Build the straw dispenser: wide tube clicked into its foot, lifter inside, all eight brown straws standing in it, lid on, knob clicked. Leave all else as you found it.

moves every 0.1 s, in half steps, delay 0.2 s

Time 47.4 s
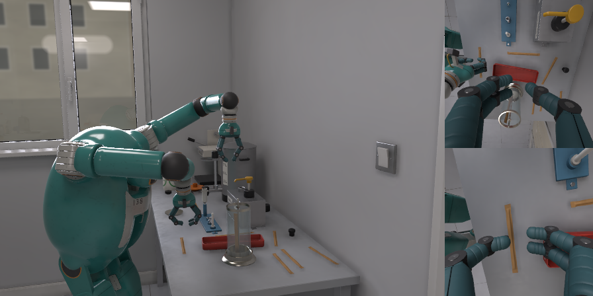C508 R462637628501599517599497513021t500480629i512518631m488518631e464558546 L509568642500600500597500524018t500518646i512482647m488483646e477518708

R488540516488498500500
R494526508
R498516502
R500506500500500500500
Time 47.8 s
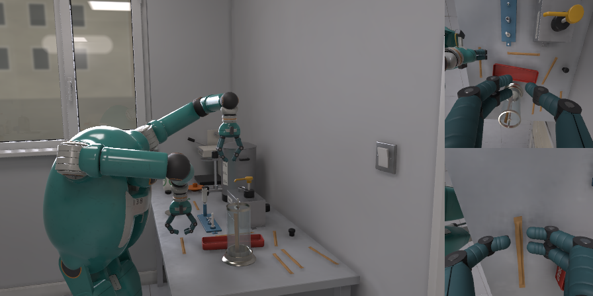C508 R457648633500600500599499517021t500480629i512518631m488518631e463563564 L509568642500600500597500524018t500518646i512482647m488483646e477518708

hold
hold
R500502500
R500506500
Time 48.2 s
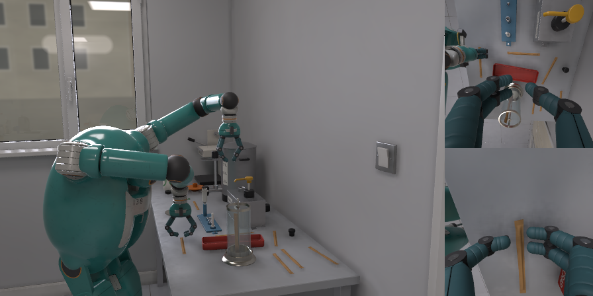C508 R457650634500600500599500517021t500480629i512518631m488518631e463564565 L509568642500600500597500524018t500518646i512482647m488483646e477518708

R500508500
R500510500
R500510500
R498510500
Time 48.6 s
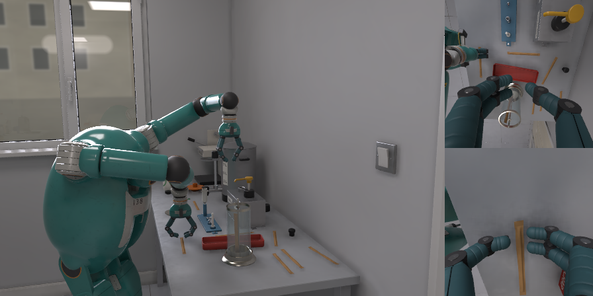C508 R457652633500600500599500517021t500480629i512518631m488518631e463565565 L509568642500600500597500524018t500518646i512482647m488483646e477518708

R500510502
R500510502
R500510500
R500510500
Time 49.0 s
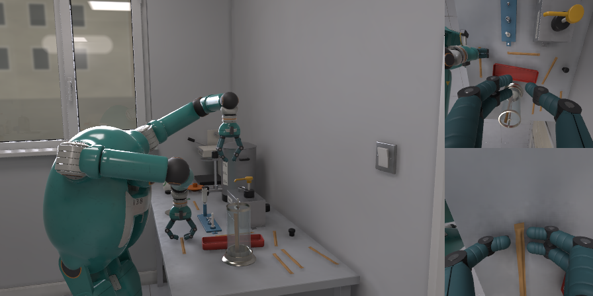C508 R457653634500600500599500517021t500480629i512518631m488518631e463566565 L509568642500600500597500524018t500518646i512482647m488483646e477518708

R500508500
R500500500
hold
Ri500501500
Rm500501500
hold
